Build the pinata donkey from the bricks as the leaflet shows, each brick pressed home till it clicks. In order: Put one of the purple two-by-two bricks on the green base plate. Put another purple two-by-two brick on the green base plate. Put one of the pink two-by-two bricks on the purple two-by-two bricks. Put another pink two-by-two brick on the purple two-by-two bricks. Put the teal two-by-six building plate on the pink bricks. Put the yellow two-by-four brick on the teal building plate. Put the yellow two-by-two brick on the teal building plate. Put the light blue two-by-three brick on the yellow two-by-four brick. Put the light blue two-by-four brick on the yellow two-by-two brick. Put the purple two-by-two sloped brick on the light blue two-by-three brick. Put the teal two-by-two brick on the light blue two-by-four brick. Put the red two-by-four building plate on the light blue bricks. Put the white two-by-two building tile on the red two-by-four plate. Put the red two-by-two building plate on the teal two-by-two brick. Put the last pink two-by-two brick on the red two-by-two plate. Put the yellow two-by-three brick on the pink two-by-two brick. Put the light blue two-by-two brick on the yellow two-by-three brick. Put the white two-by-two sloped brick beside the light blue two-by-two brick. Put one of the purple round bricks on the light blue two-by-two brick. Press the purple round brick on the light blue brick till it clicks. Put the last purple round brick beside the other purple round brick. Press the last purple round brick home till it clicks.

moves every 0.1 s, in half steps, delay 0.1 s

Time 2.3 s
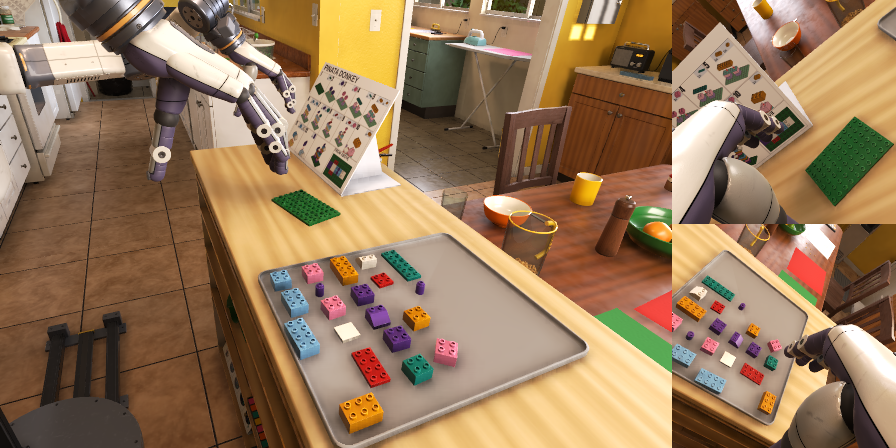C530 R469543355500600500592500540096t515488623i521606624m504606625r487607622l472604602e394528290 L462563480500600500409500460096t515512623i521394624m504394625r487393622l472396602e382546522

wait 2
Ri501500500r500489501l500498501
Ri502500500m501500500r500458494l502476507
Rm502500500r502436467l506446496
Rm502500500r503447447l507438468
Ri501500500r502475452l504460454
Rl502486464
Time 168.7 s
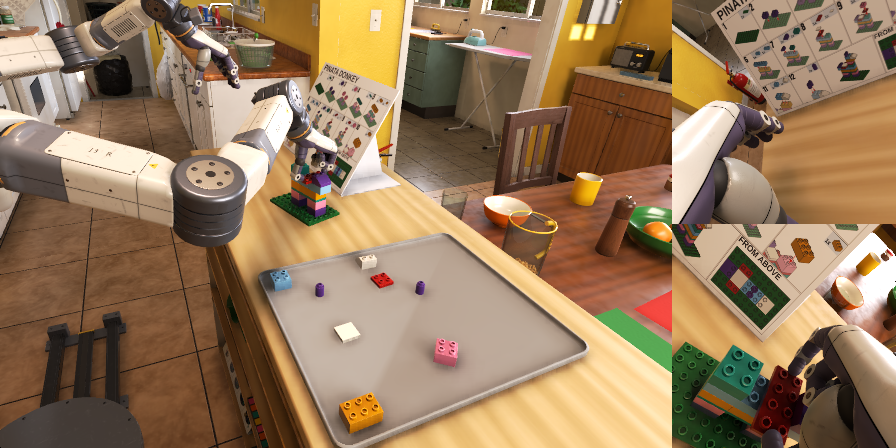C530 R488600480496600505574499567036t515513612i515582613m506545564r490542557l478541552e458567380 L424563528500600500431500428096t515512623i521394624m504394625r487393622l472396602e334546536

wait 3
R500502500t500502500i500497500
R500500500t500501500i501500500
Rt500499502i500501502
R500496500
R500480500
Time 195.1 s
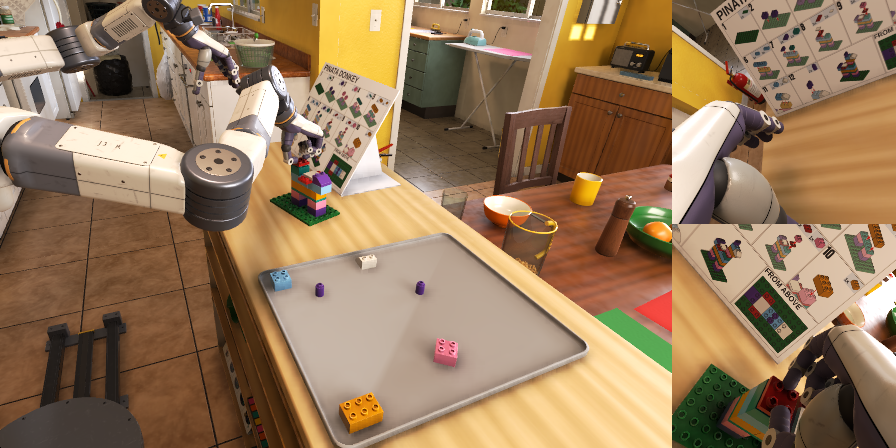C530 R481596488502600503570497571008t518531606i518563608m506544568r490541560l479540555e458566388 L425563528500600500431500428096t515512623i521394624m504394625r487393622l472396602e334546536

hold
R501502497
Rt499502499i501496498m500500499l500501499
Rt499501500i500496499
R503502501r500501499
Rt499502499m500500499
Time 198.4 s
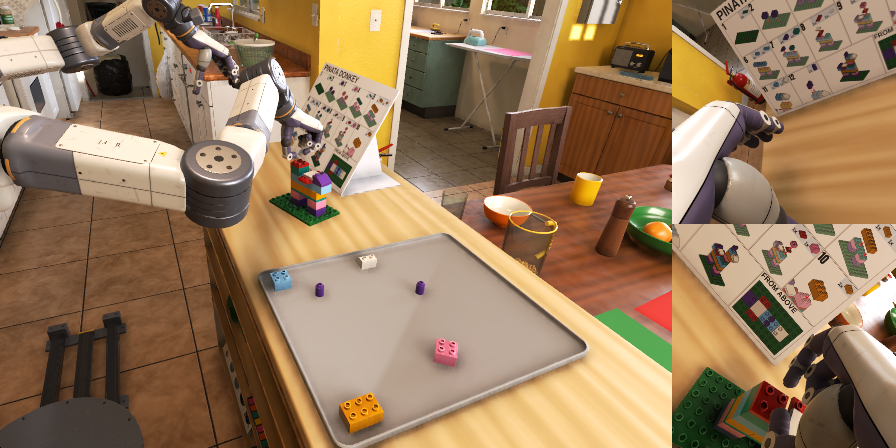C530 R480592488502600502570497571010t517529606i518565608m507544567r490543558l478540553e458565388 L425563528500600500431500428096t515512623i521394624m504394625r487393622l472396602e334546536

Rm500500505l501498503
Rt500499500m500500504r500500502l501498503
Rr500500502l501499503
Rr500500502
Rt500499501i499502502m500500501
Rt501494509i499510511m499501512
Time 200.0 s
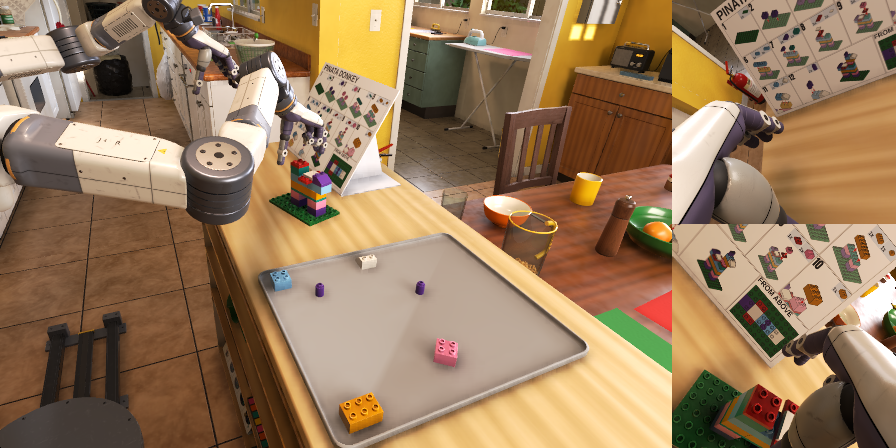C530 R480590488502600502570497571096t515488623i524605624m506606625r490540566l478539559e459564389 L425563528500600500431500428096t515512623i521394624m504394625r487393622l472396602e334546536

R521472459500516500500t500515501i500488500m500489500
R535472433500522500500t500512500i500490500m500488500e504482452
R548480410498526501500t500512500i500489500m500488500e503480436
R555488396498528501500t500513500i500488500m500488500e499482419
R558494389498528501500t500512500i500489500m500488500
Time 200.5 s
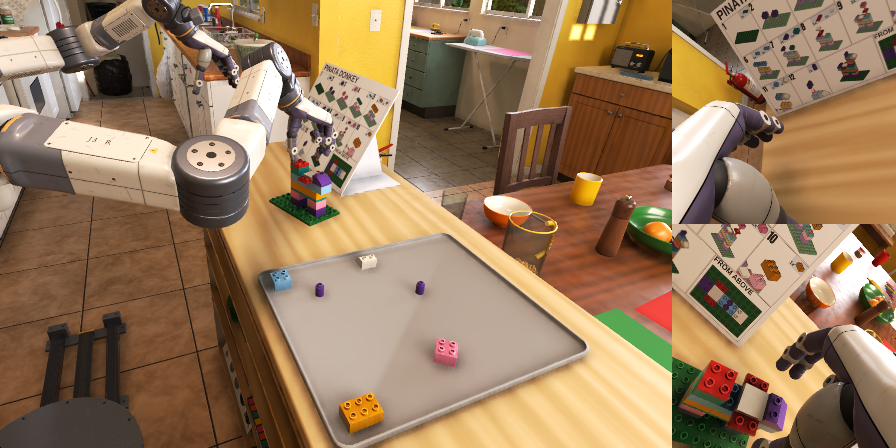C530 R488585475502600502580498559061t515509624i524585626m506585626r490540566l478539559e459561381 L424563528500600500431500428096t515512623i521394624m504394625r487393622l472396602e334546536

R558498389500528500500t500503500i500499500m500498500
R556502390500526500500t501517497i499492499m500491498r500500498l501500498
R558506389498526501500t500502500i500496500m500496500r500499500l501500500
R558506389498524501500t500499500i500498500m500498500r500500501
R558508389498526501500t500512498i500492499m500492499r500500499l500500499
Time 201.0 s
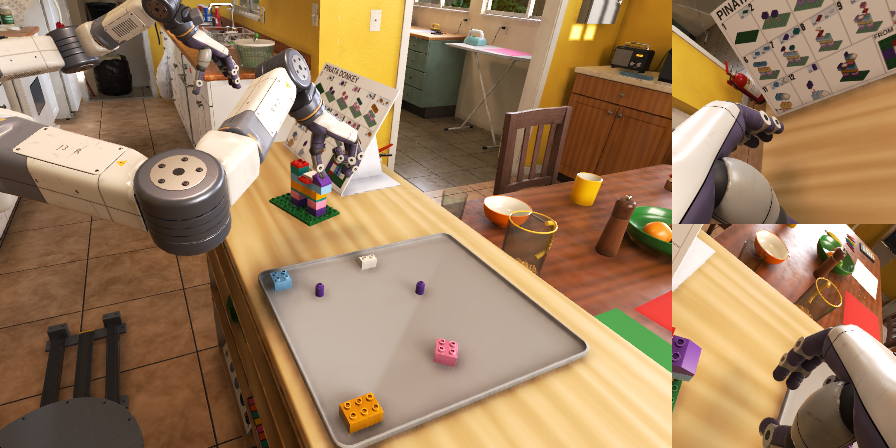C530 R501585449501600501592498540036t516523624i523574625m506574625r490540565l479539559e457558362 L424563528500600500431500428096t515512623i521394624m504394625r487393622l472396602e334546536

R558512389500524500500t500498500i501500500m500499500r500501500l500500501
R558514392500524500500
R559514391500524500500i500504501m500504501r500500501
R558516392498524501500
R558520389498524501500
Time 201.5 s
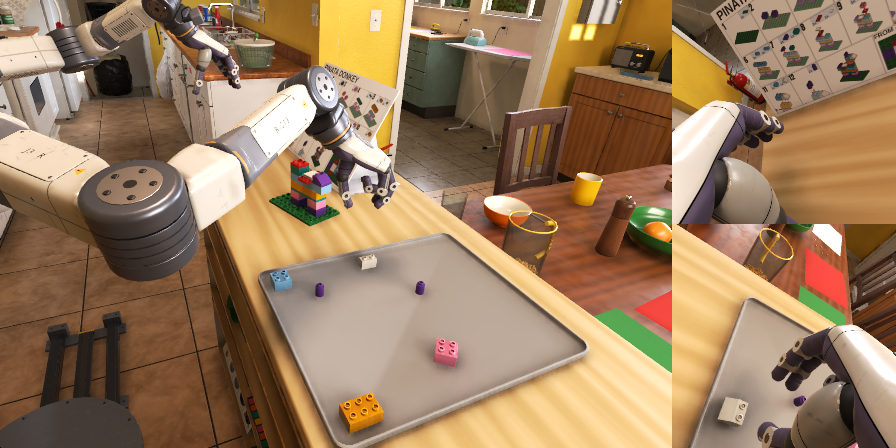C530 R515588422501600501598499521039t515520624i524574626m506574625r490540566l479539560e451556346 L424563528500600500431500428096t515512623i521394624m504394625r487393622l472396602e334546536

R558522392500524500500
R558524392500526500500
R556526393500526500500
R554530394500526500500
R556532393500526500500
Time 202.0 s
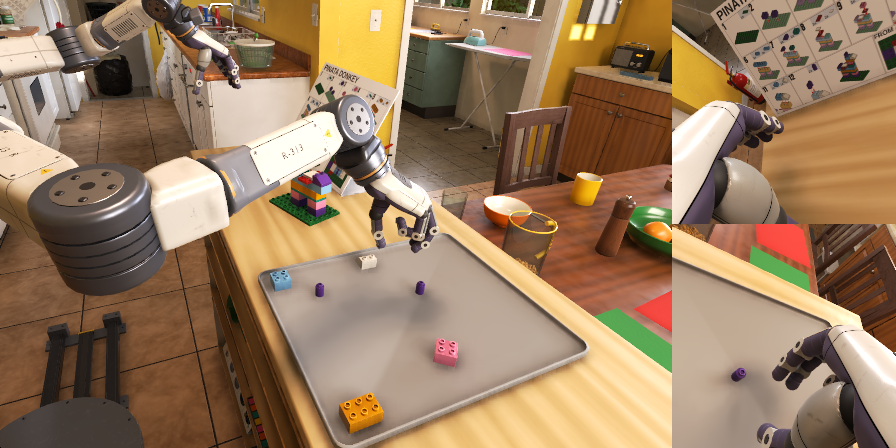C530 R529593397500600501600500501040t515519624i523574626m506574625r490540566l479539560e446553337 L424563528500600500431500428096t515512623i521394624m504394625r487393622l472396602e334546536

R555538396500526500500
R555544398498526501500
R547550408497526499500
R540554423499524498500
R528554445499520498500e504506507
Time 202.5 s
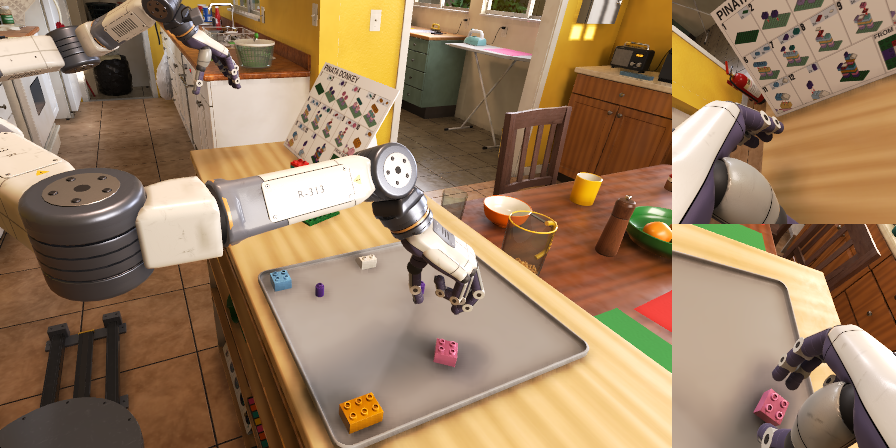C530 R541603373500600500598500480040t515519624i523574626m506574625r490540566l479539560e445553335 L425563528500600500431500428096t515512623i521394624m504394625r487393622l472396602e334546536

R518550466500512500500e507506510
R509536484500506500500
hold
R500506500
hold
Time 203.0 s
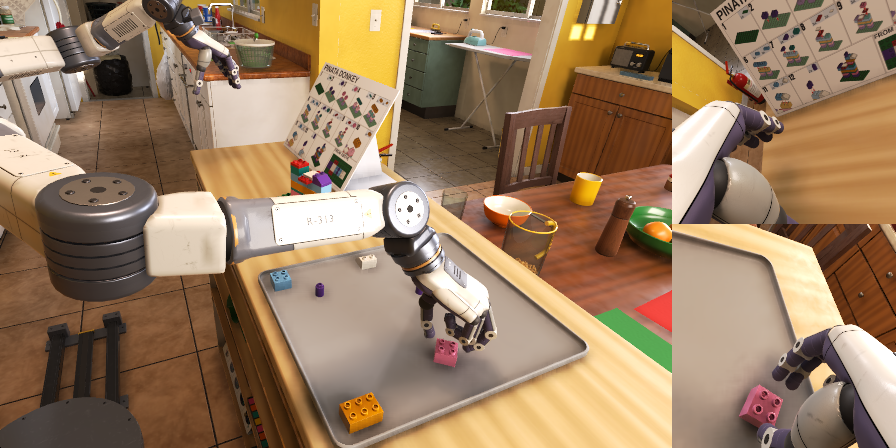C530 R544612367500600500596500472040t515519624i523574626m506574625r490540566l479539560e446555337 L425563528500600500431500428096t515512623i521394624m504394625r487393622l472396602e334546536

hold
R500516500
R500532500
R500538500
R501528502
hold
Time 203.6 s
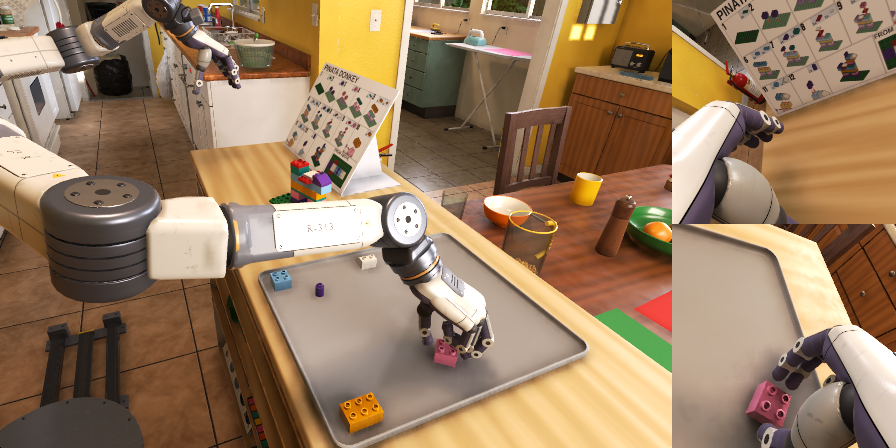C530 R544616367500600500596500473040t515519624i523574626m506574625r490540566l479539560e446556337 L425563528500600500431500428096t515512623i521394624m504394625r487393622l472396602e334546536

hold
hold
Rt500505501i500494500m500495500
hold
Rt500505500i500493500m500495500
Rt500506500i500493500m500495500
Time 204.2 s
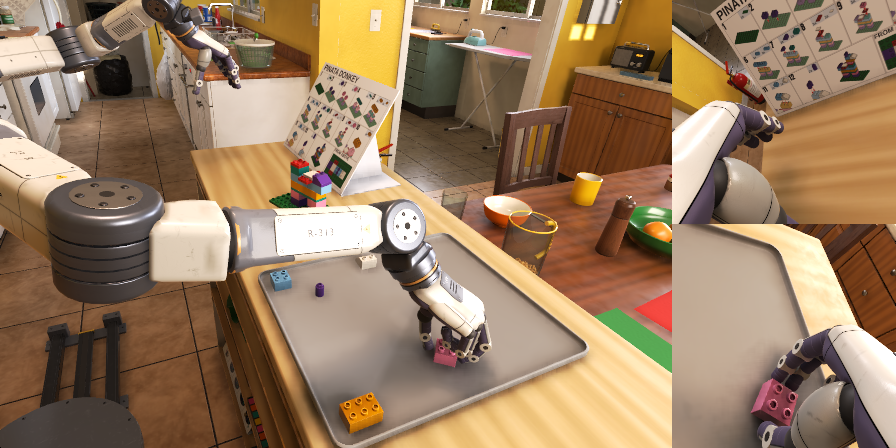C530 R544618367500600500596500472033t515522625i523570626m506571625r490540566l479539560e446556338 L425563528500600500431500428096t515512623i521394624m504394625r487393622l472396602e334546536

Rt500503500i500493500m500495500
Rt500501500i500499500m500497500
Rt500507498i500496498m500498499l500500499
Rt501514497i499494498m500497498r500500497l500500497
Rt501518495i499492497m500494497
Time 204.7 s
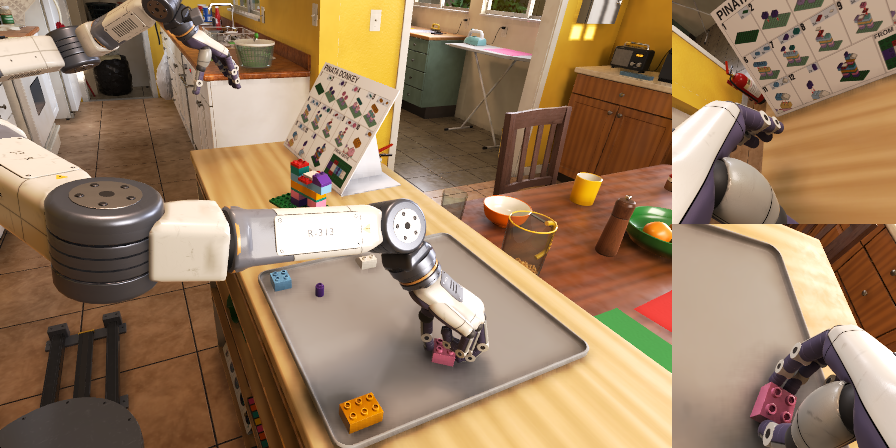C530 R544618367500600500596500472029t515523625i524567626m506567626r490540566l479539560e446556338 L424563528500600500431500428096t515512623i521394624m504394625r487393622l472396602e334546536

Rt502516496r500500497l501500497
Rt502516496i499490498m500493498r500500497l501501497
Rr500500497
R500498500r500500497l500500498
R500480500r500500497l500500498
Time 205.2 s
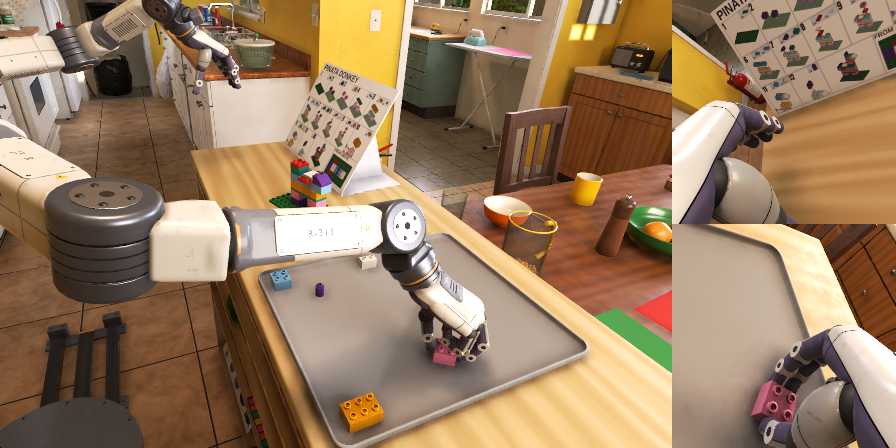C530 R544618367500600500596500472027t515525624i524566626m506567625r490540561l479540555e446556338 L424563528500600500431500428096t515512623i521394624m504394625r487393622l472396602e334546536

R498458501
R492432513500496500500r500501497l500501498
R484416530500490500500
R470416556500482500500
R458426581500476500500r500501499l500501499
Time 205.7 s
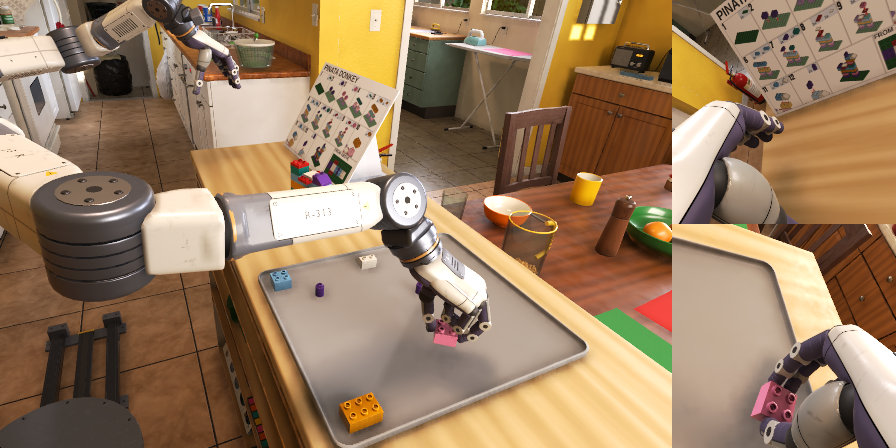C530 R543607369500600500597500475027t515525625i524566626m506567625r490541557l478541552e445554336 L425563528500600500431500428096t515512623i521394624m504394625r487393622l472396602e334546536

R449442597500472500500
R446452603500472500500
R445460604500474500500r499501499
R444464607500474500500
R442468608501476502500
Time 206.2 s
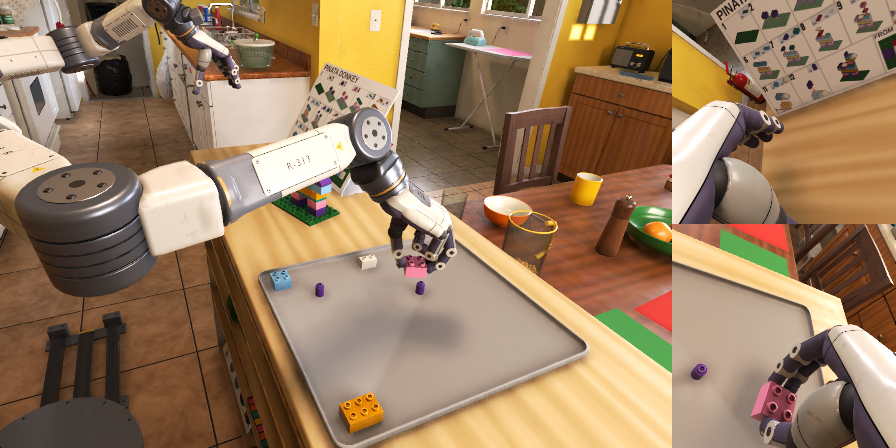C530 R532593391501600500600499495027t515525625i524566626m506567625r490542557l478542551e445552335 L424563528500600500431500428096t515512623i521394624m504394625r487393622l472396602e334546536

R444472610501476502500
R442476608501476502500e522506536
R444478607500476500500e523508542
R442480608500476500500e525508548
R442482611500476500500e526510553
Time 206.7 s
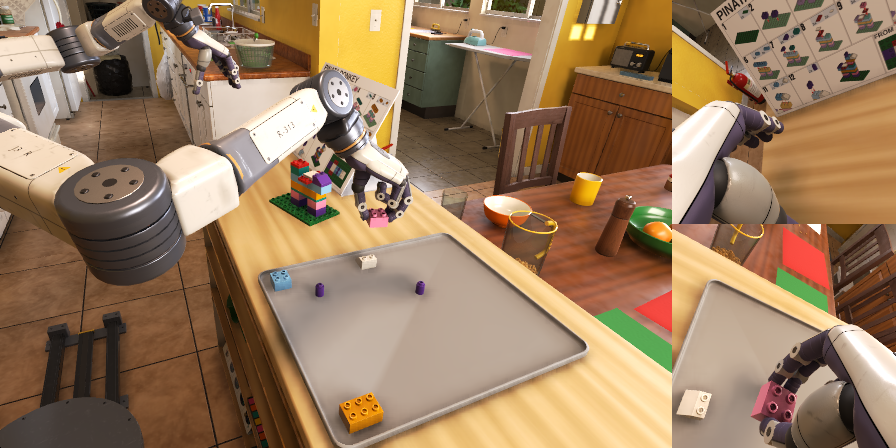C530 R518586416501600500599499515027t515525625i524566626m506567625r490542556l478542551e449554343 L425563528500600500431500428096t515512623i521394624m504394625r487393622l472396602e334546536

R444484610501476502500
R444486610501476502500
R442488611500476500500t503516496i498490497r500501500
R441488609500476500500
R439492610500476500500
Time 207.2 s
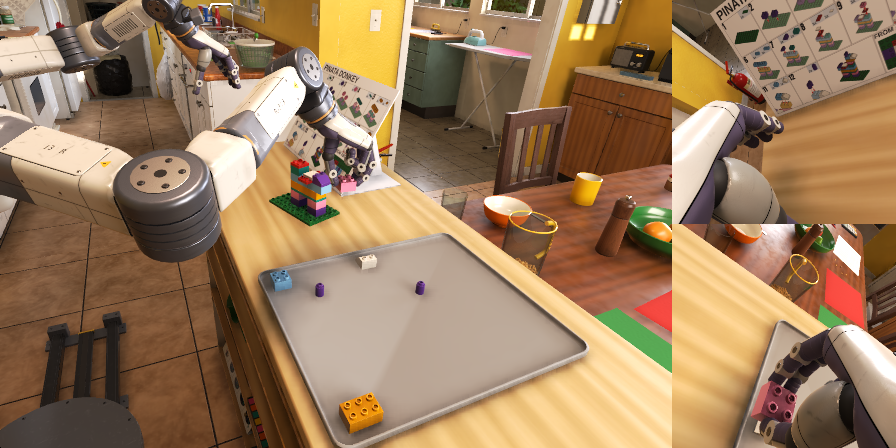C530 R505583442500600500594499534027t515525625i524566626m506567625r490542556l478542551e455557357 L425563528500600500431500428096t515512623i521394624m504394625r487393622l472396602e334546536

R442494608500476500500
R442498611500474500500
R444500610501474502500e510506583
R444504607503474501500e506504580
R447508600502474499500e502502575
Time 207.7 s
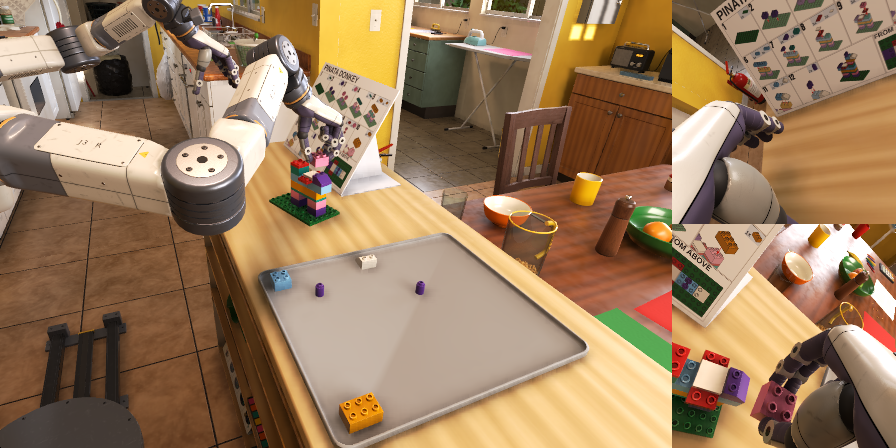C530 R491582468500600500585500553027t516525625i524566626m506567625r490543556l478542551e459559376 L425563528500600500431500428096t515512623i521394624m504394625r487393622l472396602e334546536

R452516587502474499500
R463522570502476499500
R475528546500484500500
R487528523500492500500
R496520508
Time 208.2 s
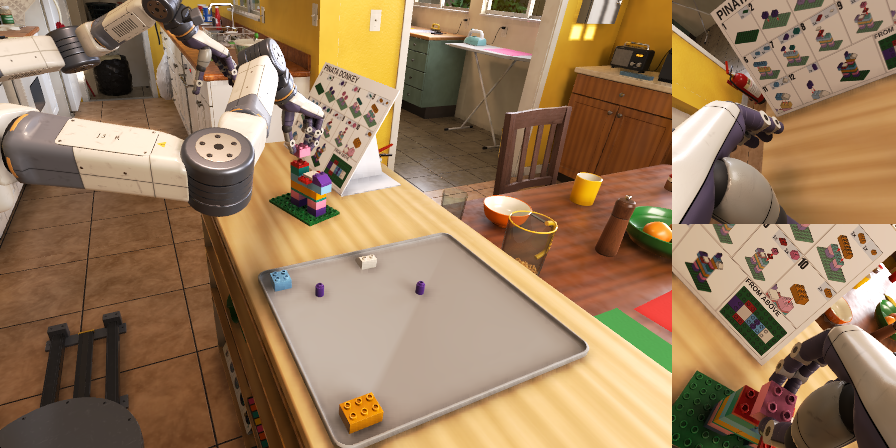C530 R480585488501600501573499568027t516525625i524566626m506567625r490543556l478542551e459561390 L424563528500600500431500428096t515512623i521394624m504394625r487393622l472396602e334546536

hold
hold
hold
R501504502
R502508503
R502512503498502501500
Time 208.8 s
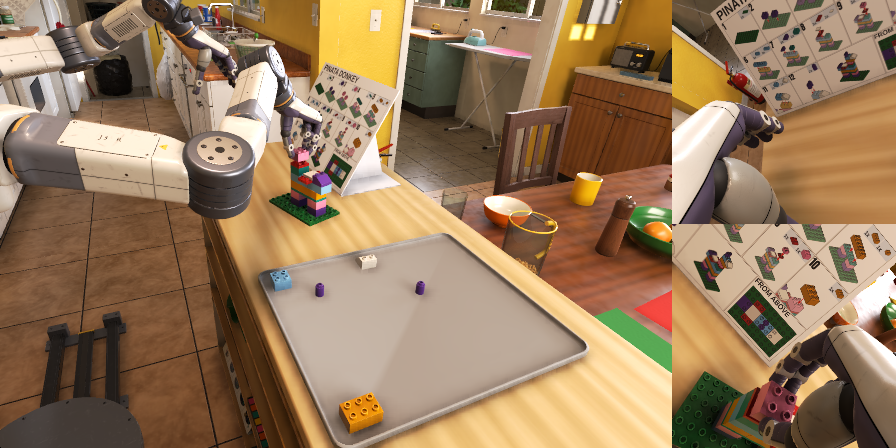C530 R480588489501600501573499569027t516525625i524566626m506567625r490543556l478542551e459563391 L424563528500600500431500428096t515512623i521394624m504394625r487393622l472396602e334546536

R501510502
hold
hold
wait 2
R498508501t501520494i499488496m499492497
R500516500t503533488i498482494m499485494r500500501
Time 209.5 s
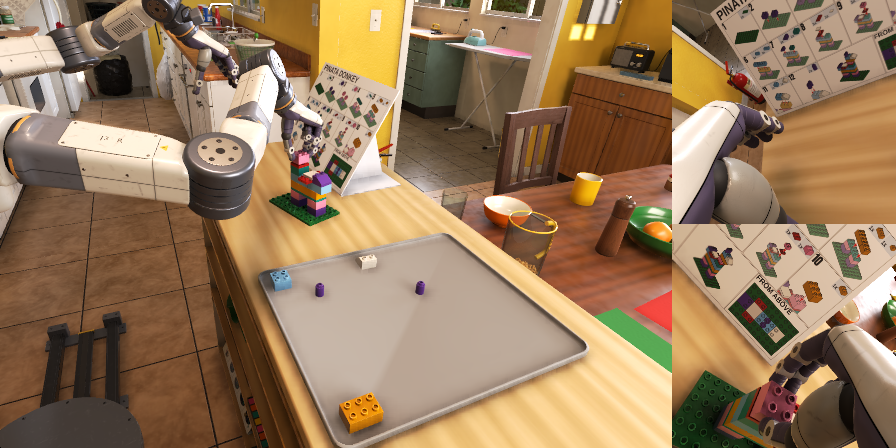C530 R480590489500600500573500568027t516525625i524566626m506567625r490543556l478542551e459563392 L424563528500600500431500428096t515512623i521394624m504394625r487393622l472396602e334546536

R499522498t505544480i497476491m499480491
R499526498t505544479r500500499
R500526500m499480491r500500499
R500520500i495476490
R500512500
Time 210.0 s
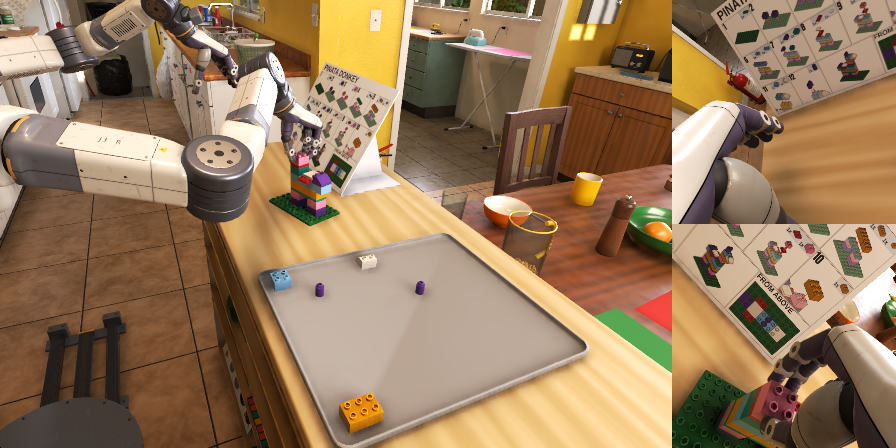C530 R480591489501600501573499568025t516526624i525566626m506567625r490543556l478542551e458564391 L424562528500600500431500428096t515512623i521394624m504394625r487393622l472396602e334546536

R501504502
R501502502
hold
hold
hold
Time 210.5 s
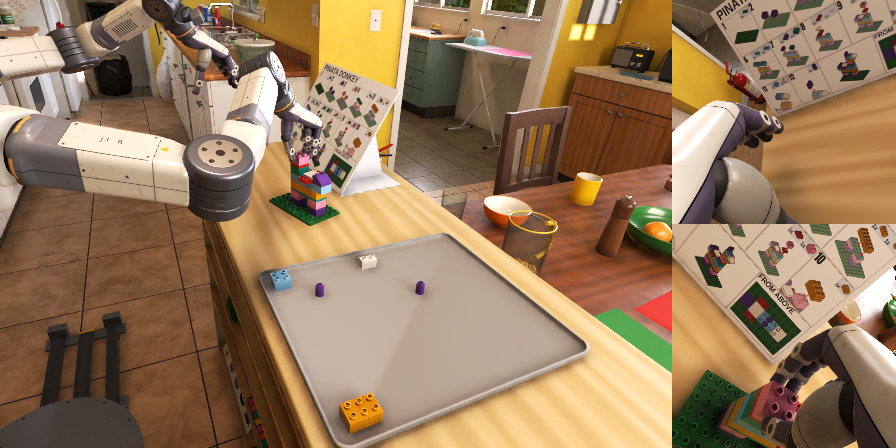C530 R480591489500600501573500568025t515526624i523566626m505567625r490543556l478542551e458564391 L424563528500600500431500428096t515512623i521394624m504394625r487393622l472396602e334546536

hold
R502502499t503524492i499487496m500489496
R502500499t501500500i500499500m500499500
Rt500498500i500502500m500502500
R500496500t500496500i499504500m500504500
R500478500t500493500i500508500m500509500r500499502l500499501
R499458496502502499500i500508500r500498504l500498504
R504450478502512499500t500497500i501504500m501503500r500499503l500499503
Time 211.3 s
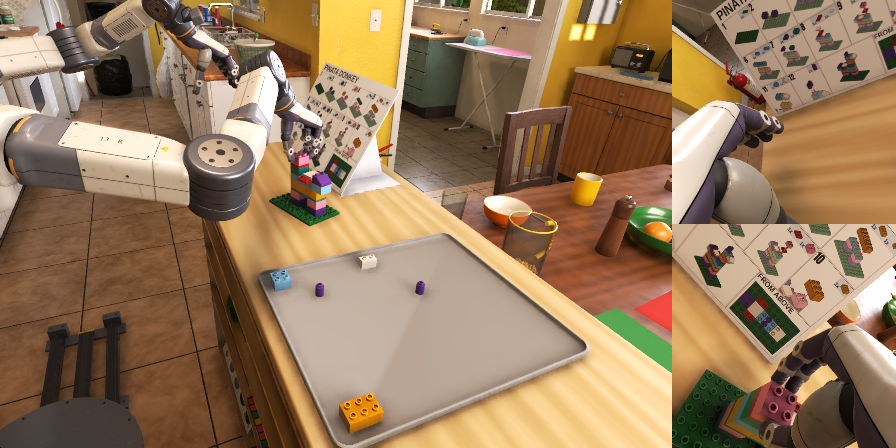C530 R480590489500600500573500568034t515521624i522570626m505571625r490543557l478541551e459563392 L425563528500600500431500428096t515512623i521394624m504394625r487393622l472396602e334546536

R509456453500524500500r500499506l501499505
R515468425498536501500t500502500l501499504e505478458
R520480407500542500500r500499505l501499504e504480442
R521488395500544500500
R523496386500542500500r500500502l500500502
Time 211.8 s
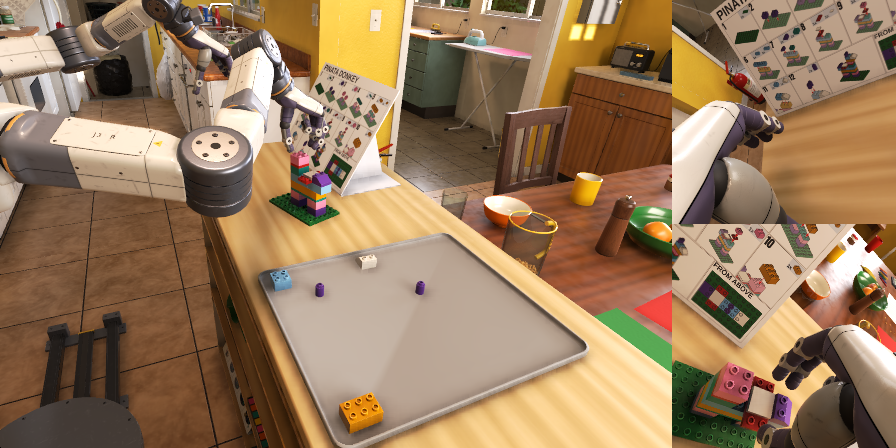C530 R482580477500600501586499552041t515519625i523575626m506574625r490541564l479539558e460559384 L425563528500600500431500428096t515512623i521394624m504394625r487393622l472396602e334546536

R523500379498542501500r500500501
R523502376498542501500
R525506375498542501500
R525506375498542501500
R525510375498540501500
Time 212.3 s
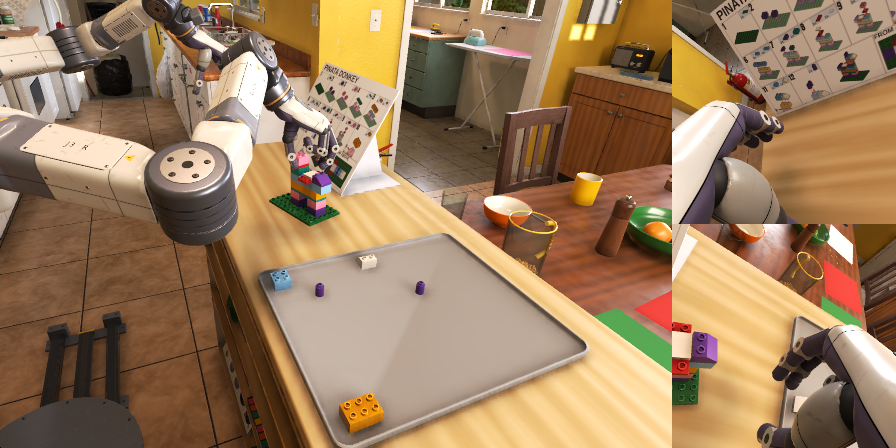C530 R488580449500600501598499519040t515520625i523575626m506574625r490540566l478539560e457558364 L425563528500600500431500428096t515512623i521394624m504394625r487393622l472396602e334546536

R525510375498540501500
R523514376498540501500
R525514375500540500500
R525516375500540500500
R525516375499538498500
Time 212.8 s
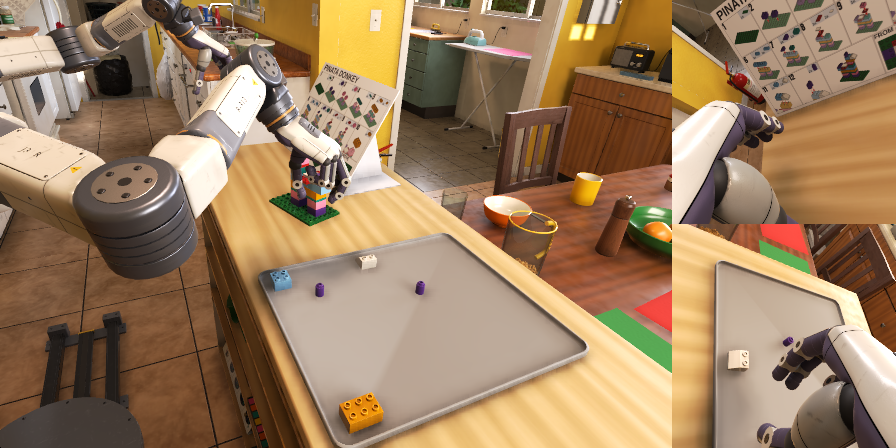C530 R493583419500600500599500486040t515520625i523575626m506574625r490540566l478539560e450554343 L425563528500600500431500428096t515512623i521394624m504394625r487393622l472396602e334546536

R523520376498540501500
R523522376498538501500
R525524375500540500500
R525526375500540500500
R523528376500542500500
